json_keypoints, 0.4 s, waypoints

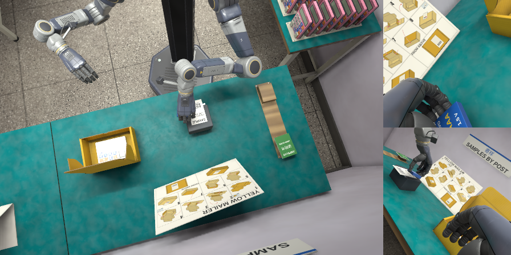R 368 -329 948, 26 34 -90, 56 71 43, 45, tips 15 17 125, 21 77 125, 4 77 125, -12 78 122, -27 80 110. L 485 96 900, -5 -1 -100, -99 -10 5, 45, tips 15 -16 124, 21 -76 125, 4 -76 125, -12 -73 122, -27 -72 109. Base. Camera 759 171 1937, -19 -3 -98, -11 99 0
{"right": {"points": [337.0, -369.5, 1056.2, 350.0, -352.3, 933.7, 386.4, -305.6, 961.5], "thumb": [15.3, 16.9, 124.8], "index": [20.6, 77.3, 125.3], "middle": [4.0, 77.5, 125.3], "ring": [-12.4, 78.4, 121.7], "little": [-27.2, 80.3, 109.6]}, "left": {"points": [490.7, 97.0, 1019.9, 452.2, 92.6, 901.8, 517.1, 99.0, 898.4], "thumb": [15.3, -15.8, 124.3], "index": [21.0, -75.8, 125.4], "middle": [3.9, -76.4, 125.4], "ring": [-12.3, -72.6, 121.8], "little": [-27.1, -72.2, 109.2]}, "base": [0.0, 0.0, 0.000]}

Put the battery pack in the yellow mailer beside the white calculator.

{"right": {"points": [337.5, -371.7, 1055.3, 350.4, -354.3, 932.8, 386.8, -307.6, 960.8], "thumb": [15.3, 17.4, 124.5], "index": [20.5, 77.5, 125.3], "middle": [3.9, 77.0, 125.0], "ring": [-12.4, 78.2, 121.6], "little": [-27.3, 80.3, 109.5]}, "left": {"points": [491.3, 94.4, 1020.4, 460.2, 91.0, 901.8, 510.3, 95.9, 899.3], "thumb": [16.0, -29.6, 122.2], "index": [20.7, -67.3, 124.0], "middle": [3.9, -71.9, 124.8], "ring": [-12.1, -72.6, 121.7], "little": [-27.2, -72.4, 109.2]}, "base": [34.3, -102.7, 0.001]}
